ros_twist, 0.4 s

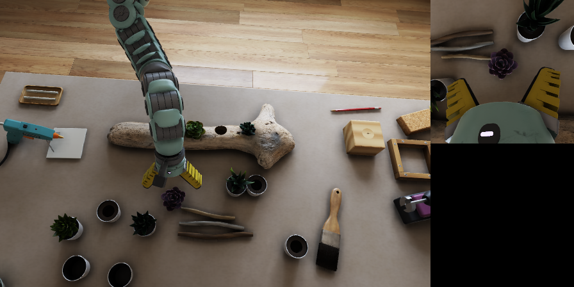R 522 472 85, 27 31 -91, 74 -67 -1, 87. Camera 613 692 812, -31 -29 -90, -74 67 4

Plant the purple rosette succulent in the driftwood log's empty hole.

twist: {linear: {x: 0.028, y: 0.034, z: -0.043}, angular: {x: -0.01, y: 0.00, z: -0.34}}
gripper: {position: 0.087}
